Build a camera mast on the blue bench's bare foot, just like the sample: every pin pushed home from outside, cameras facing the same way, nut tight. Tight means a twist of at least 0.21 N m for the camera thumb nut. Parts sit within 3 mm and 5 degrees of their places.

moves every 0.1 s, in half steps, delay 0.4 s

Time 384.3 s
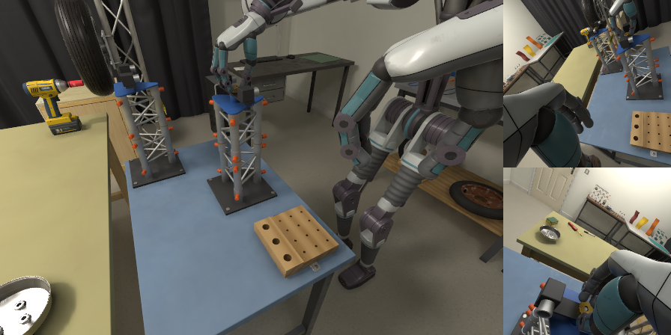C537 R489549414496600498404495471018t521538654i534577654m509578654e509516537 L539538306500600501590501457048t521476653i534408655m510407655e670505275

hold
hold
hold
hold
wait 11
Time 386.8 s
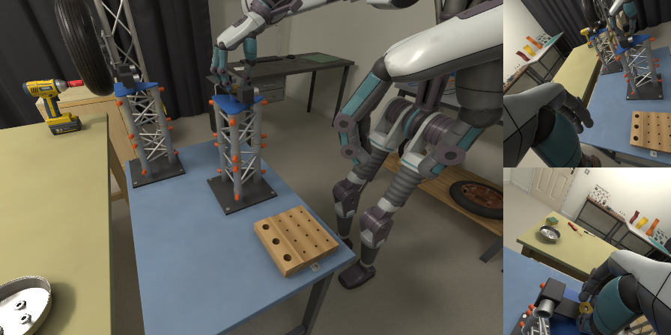C537 R489549414496600498404495471019t521538654i534577654m509578654e509516537 L539538306500600501590501457048t521476653i534408655m510407655e670505275

R500488500500478500500t500498500i500503500m500504500
R500496500500458500500t500495500i500504500m500504500
R500500502500436500500t500497500m500502500
R499500504498418500500i500501500e527472569
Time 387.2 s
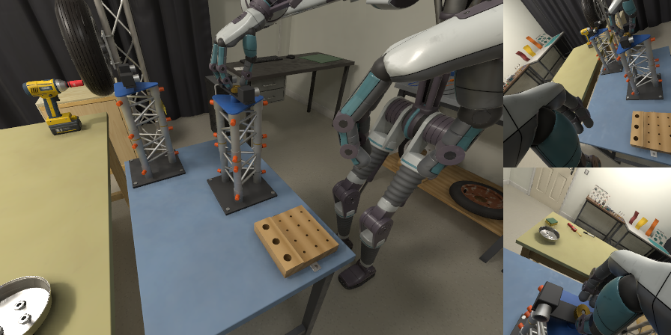C537 R488547414496600498404495471022t521536654i534578654m509579655e509516536 L539538306500600501590501457048t521476653i534408655m510407655e670505275

R499500504498414500500e522460562
R498498502496420497500t500501499e513438547
R498496498496424497500e501416529
R498498500496428497500e496432512
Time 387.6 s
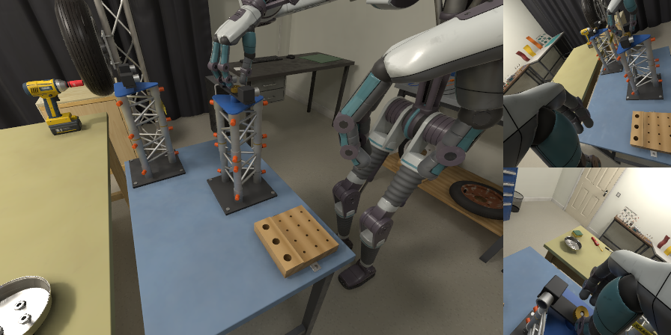C537 R489546414496600498428496431029t521533654i534582654m509583655e513511547 L539538306499600501590501457048t521476653i534408655m510407655e670505275

R498500502498432498500
R498500502498434498500
R498502500499430496500
R498502500501426496500
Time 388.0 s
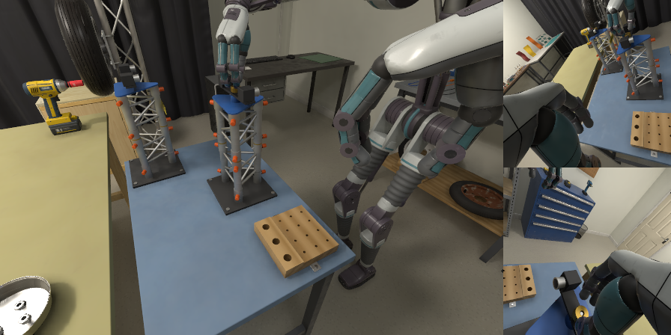C537 R489546414498600496471496404028t521534653i534582654m509583654e514500553 L539538306500600501590501457048t521476653i534408655m510407655e670505275

R498500498500420498500
R500500498500410498500e464512419
R500502498502402498500
R500500498502398498500
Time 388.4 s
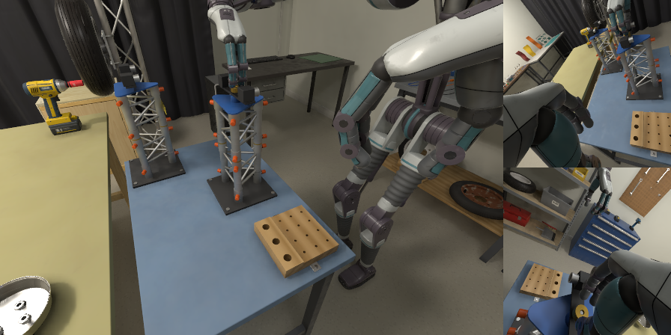C537 R489546414501600495523495403028t521534653i534582654m509583654e512498550 L539538306500600501590501457048t521476653i534408655m510407655e670505275

R500502498504402499500e463498389
R500500498504418501500
R500498498504442501500
R502500500504470499500
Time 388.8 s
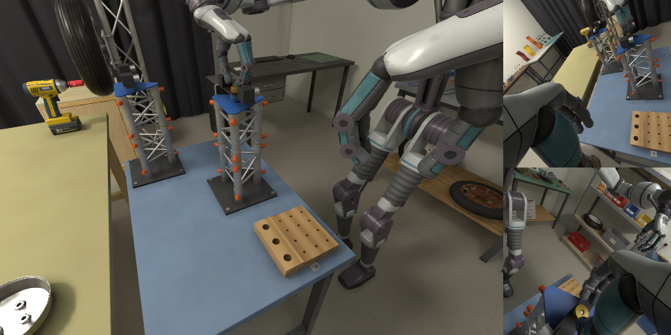C537 R489546414505600496585494447028t521534653i534582654m509583654e503502528 L539538306500600501590500457048t521476653i534408655m510407655e670505275

hold
hold
R500500500
R500504498t500501500i500499500m500497500
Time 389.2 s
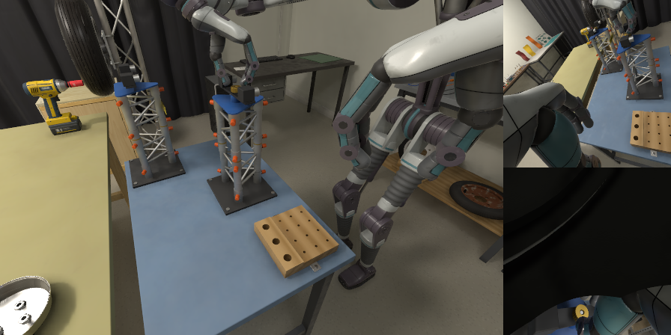C537 R488546414505600499599494488028t521534653i534582654m509583654e499502516 L539538306500600501590501457048t521476653i534408655m510407655e670505275

R500514498t500504500i500496500m500495500
R502520500m500495500
R502514502t500504500i500496500m500495500
R500506502t500499500i500496500m500495500
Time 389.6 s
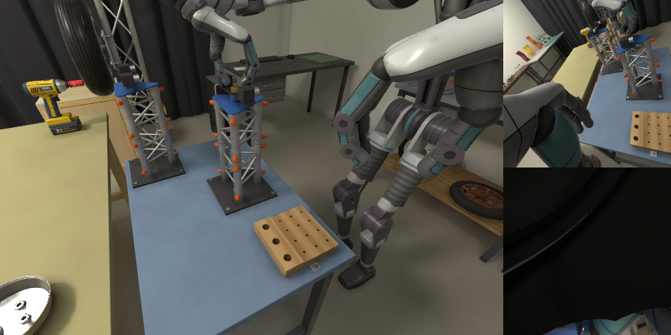C537 R489546414506600500599494489028t521534653i534582654m509583654e499502514 L539538306500600501590501457048t521476653i534408655m510407655e670505275

R500504500500504500500i500496500m500495500e501496506
R502502500500508500500i500496500m499500500e500496510
R500500500500512500500t501503500i499500500m500499499e502498514
R498502500500518500500t501508498i499499499m500497498
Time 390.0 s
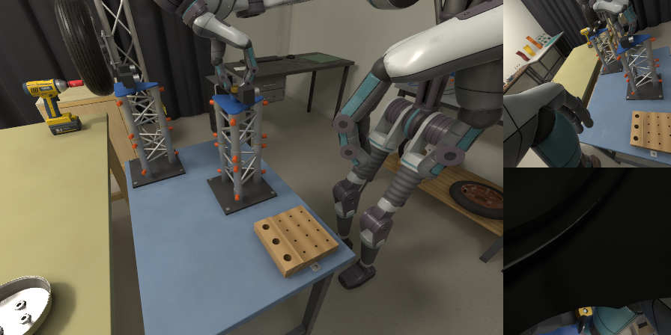C537 R489549414506600500599494489020t521536653i534577654m509576655e499503513 L539538306500600501590501457048t521476653i534408655m510407655e670505275

R498500500498532500500t502511498m500496498
R500500500498552500500t501509498i500497499
R502500502500576502500e525500583
R502500502500592502500t500508498i499496499m500495498
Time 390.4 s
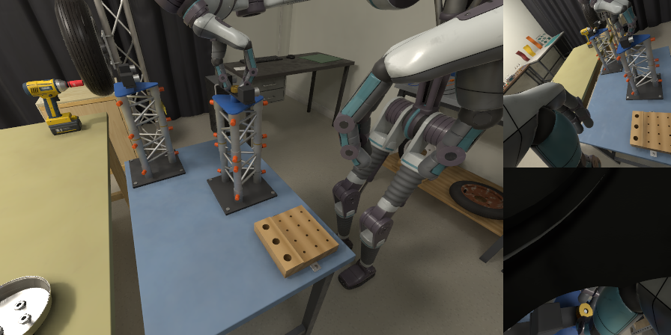C537 R489549414506600500598494482020t521535653i534575655m509575655e499503515 L539538306500600501590501457048t521476653i534408655m510407655e670505275

R502500502498600500500t501510498i499495499e540490606
R500500500496596499500t501511497m500494498
R500498500496586501500
R500500500496578501500m499494498e530480566
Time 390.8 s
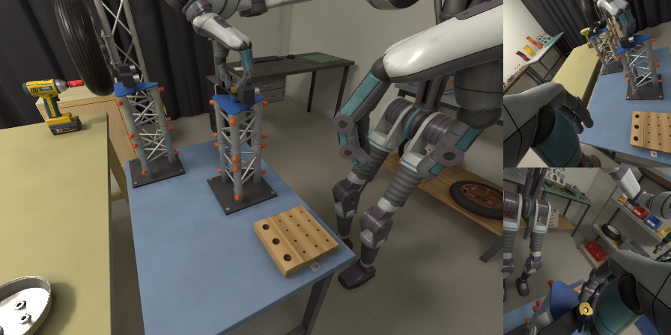C537 R489549414504600499580496440018t521537653i534576654m509575654e502503527 L538538306499600501590501457048t521476653i534408655m510407655e670505275

R500500500496572501500
R502500500498568502500i499495498
R500500500498566502500e517504523
R500500500498568502500e515542510
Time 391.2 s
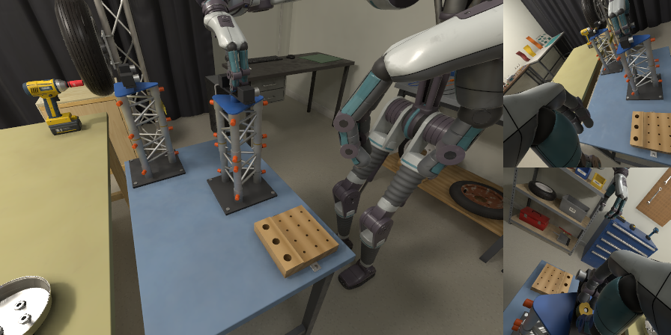C537 R489549414502600496517496401017t521537653i534575655m509575654e511499549 L539538306499600501590501457048t521476653i534408655m510407655e670505275

R500500500500572502500e511574494
R500500500500576502500e502570478
R500500500500582502500
R500500498502588502500
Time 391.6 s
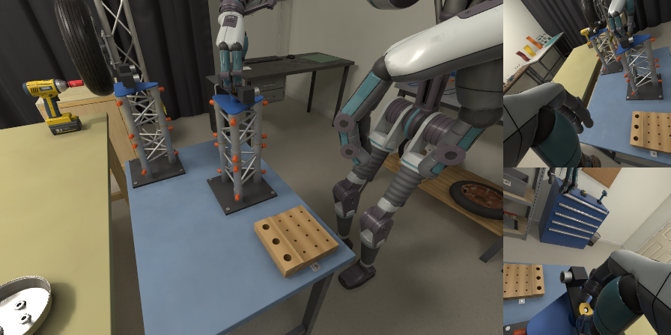C537 R489549414500600495466496406017t521537653i534575654m509574654e515501554 L539538306499600501590501457048t521476653i534408655m510407655e670505275

R500500498502580502500
R498500498504564503500e470506434
R498500500504540503500
R498498500504518503500e487490478
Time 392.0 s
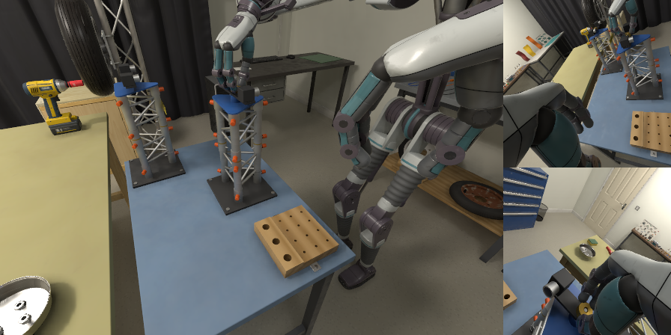C537 R489550414498600496423496436017t521537653i534575654m509574654e514511550 L539538306500600501590501457048t521476653i534408655m510407655e670505275

Rt500508498i499497499m500496498
R500500500502500500500m500496499
Rt500507499m500497499
hold
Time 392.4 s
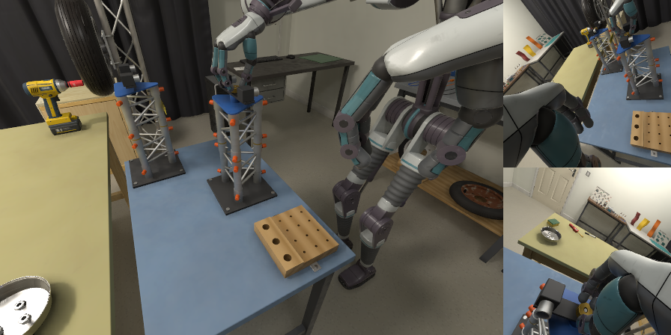C537 R489550414496600497404495471017t521537653i534575654m509574654e509514538 L539538306500600501590501457048t521476653i534408655m510407655e670505275

hold
hold
hold
hold
hold
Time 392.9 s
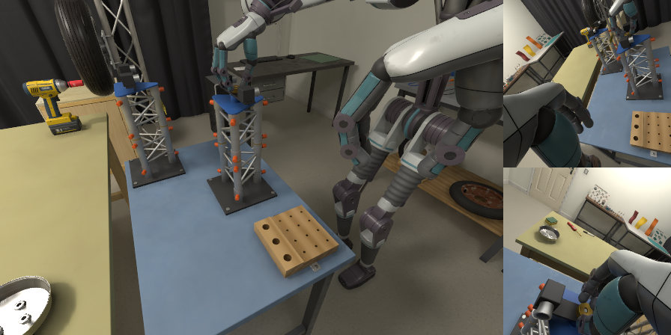C537 R489549414495600498404495472018t521536653i534575654m509574654e509513537 L539538306500600501590501457048t521476653i534408655m510407655e670505275

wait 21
R498500502t500504499i500499500m500498499
Rt499500500i500499500m500499500
R498494502t500499500i500501500m500501500
R498488500
R500484500t500499500i500502500m500502500
R500484500500496500500i500502500m500502500
R500490500500478500500t500497500i500505500m500507500
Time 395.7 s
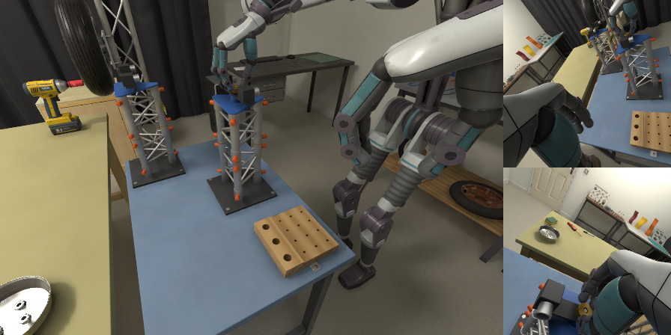C537 R489549414495600498404495472020t521535653i534576654m509575655e509513537 L539538306500600501590501457048t521476653i534408655m510407655e670505275

R500498500500456500500t501499500
R502502502500432498500
R500500502498416498500i500502501e529474570
R500498502496416499500e523464558
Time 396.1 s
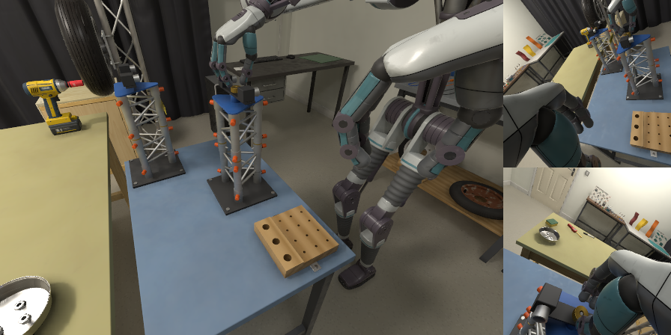C537 R488546414495600498405495469022t521534653i534577654m509576655e508512537 L539538306500600501590501457048t521476653i534408655m510407655e670505275

R498498502496422499500
R498500500498426498500e509476522
R498498498498430498500
R496498499496430497500
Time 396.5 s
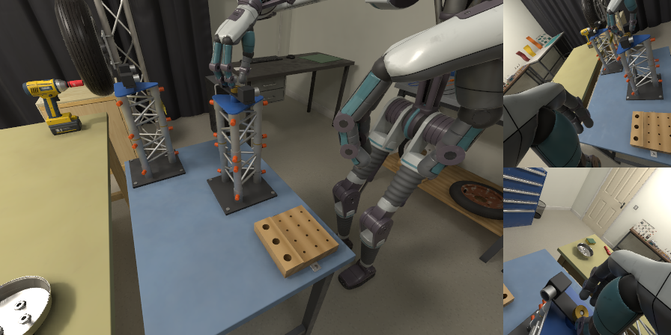C537 R489546414497600497434496425028t521533653i534582655m509582655e513508548 L539538306500600501590501457048t521476653i534408655m510407655e670505275

R498504502499430496500
R498502500498428498500e482528461
R498500498500422498500e479554440
R500502498500416498500
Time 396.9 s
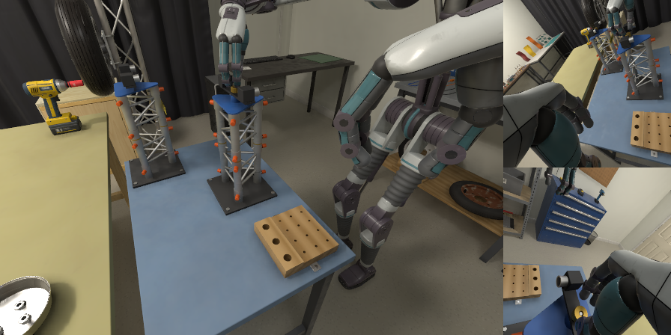C537 R489545414499600496483496402028t521533653i534582655m509582655e514502553 L539538306500600501590501457048t521476653i534408655m510407655e670505275

R500502498502408498500
R500502498502404498500
R501500496502418498500e464494409
R501500496502442498500
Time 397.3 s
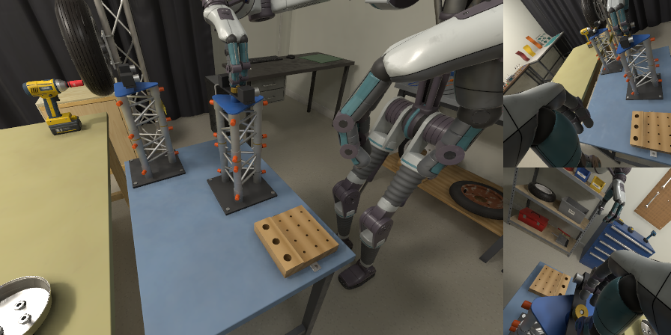C537 R489546414502600495539495408028t521533653i534582655m509582655e511508545 L539538306500600501590501457048t521476653i534408655m510407655e670505275

R500498498504470499500e486486463
hold
hold
hold
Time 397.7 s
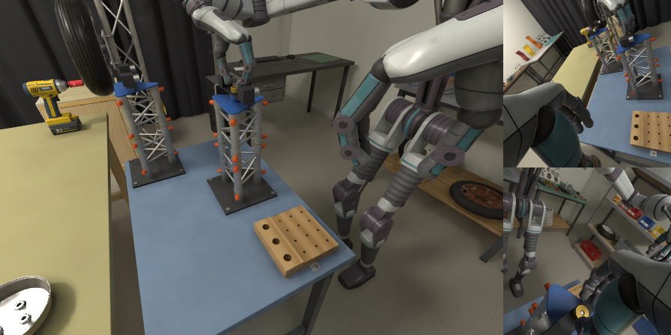C537 R489546414505600496586494449028t521533653i534582655m509582655e504511527 L538538306500600501590500457048t521476653i534408655m510407655e670506275

R500502500500500500500
Rt500501500i500498500m500499500
R500508500t500505500i500494500m500496500
R500518500t500506500i500494500m500495500
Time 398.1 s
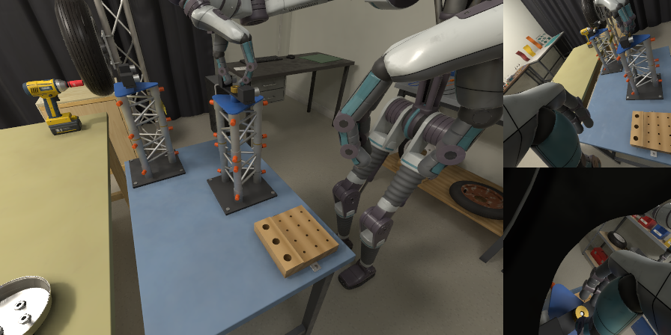C537 R489545414506600498590494456028t521533653i534582655m509582655e502510523 L539538306500600501590501457048t521476653i534408655m510407655e670505275

R500520500i500493500m500495500 L500500500
R500512498t500502500i500493500m500495500
R502506498500502500500t500500499i500496500m500495500
R502504498500506500500i500499499m500495500
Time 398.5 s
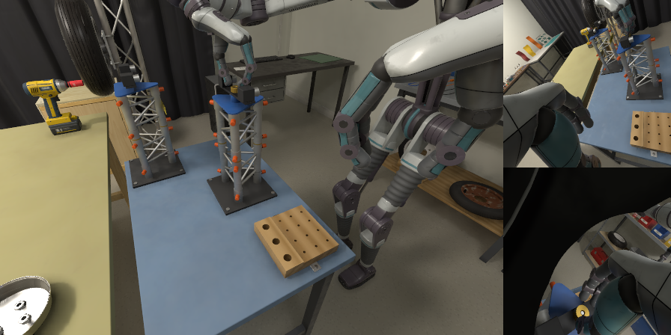C537 R489547414505600498590494456023t522536653i534579655m509580655e503510523 L539538306500600501590501457048t521476653i534408655m510407655e670505275

R500504500500510500500t500503500i499496499m500499500
R500504500500512500500t501508499i499494499m500499499
R500504500500524500500t501513497i499492498m500497498
R500504500500542500500t502515496i498492497m500495497e515500545
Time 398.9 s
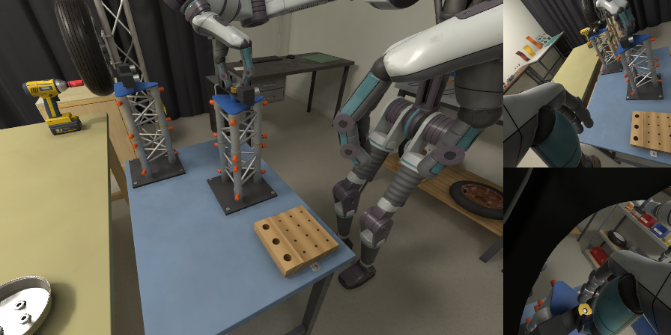C537 R489548414505600498589494455018t521536653i534574656m509575655e503511523 L539538306500600501590501457048t521476653i534408655m510407655e670505275

R500504500500566500500i498492497
R500504500498586500500e534494589
R500504500498590502500
R500504500498586502500
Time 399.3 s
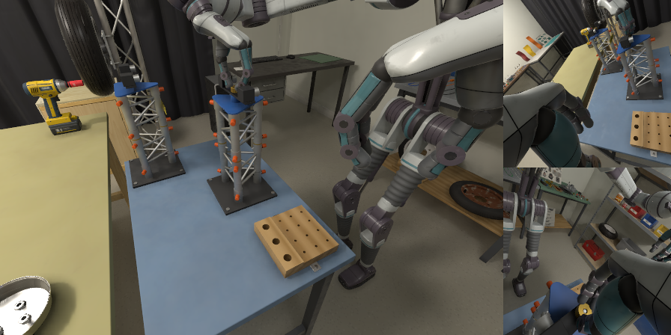C537 R489548414505600498578495438015t520537653i535573655m509574654e505511529 L539538306500600501590501457048t521476653i534408655m510407655e670505275

R500504500496582499500
R500504500496576499500
R500504500498574502500
R500504500498574502500
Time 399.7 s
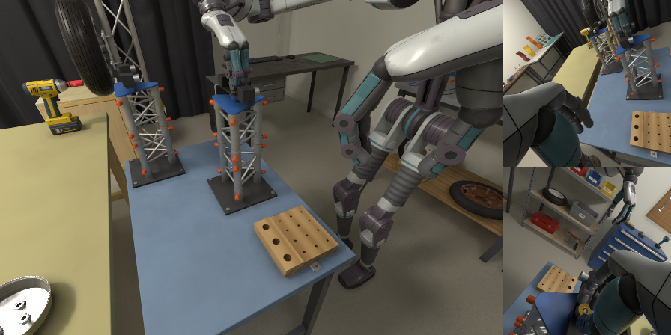C537 R489549414502600497533497406015t521538653i534573655m509574654e510510542 L539538306499600501590501457048t521476653i534408655m510407655e670505275

R500504498498574502500
R500504500500574502500
R500504500500580502500
R500504498500586502500
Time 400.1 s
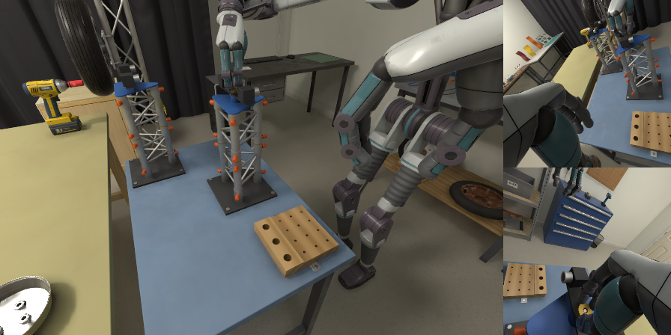C537 R489549414500600496469496405015t521537653i534573655m509574654e515508553 L539538306500600501590501457048t521476653i534408655m510407655e670505275

R498504498502592502500
R498504498502598500500
R498504498502588500500e466530397
R500504498504570503500e470510412
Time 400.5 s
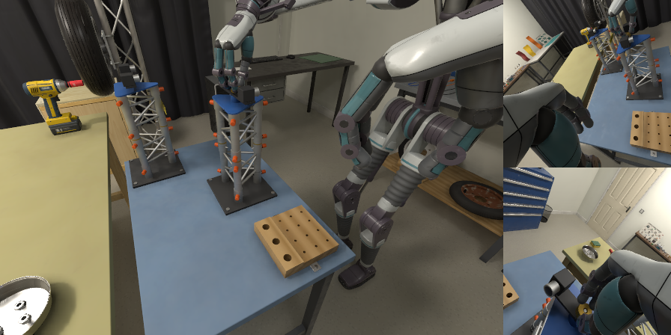C537 R489549414497600496421496439015t520538653i534573655m509574654e513512547 L539538306500600501590501457048t521476653i534408655m510407655e670505275

R500502500504544503500e477496440
R500502500504520501500t504513497
hold
hold
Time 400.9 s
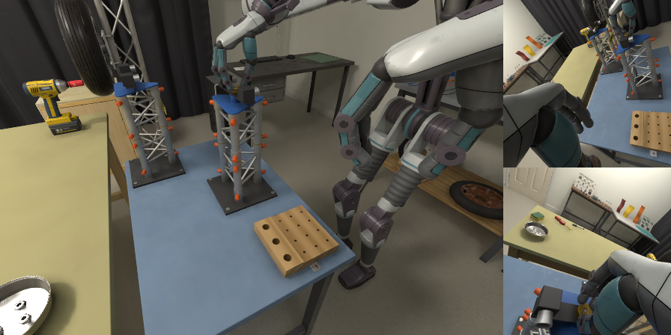C537 R489549414496600498400496492015t520537653i534573655m509574654e508518532 L539538306500600501590501457048t521476653i534408655m510407655e670506275

hold
hold
hold
hold
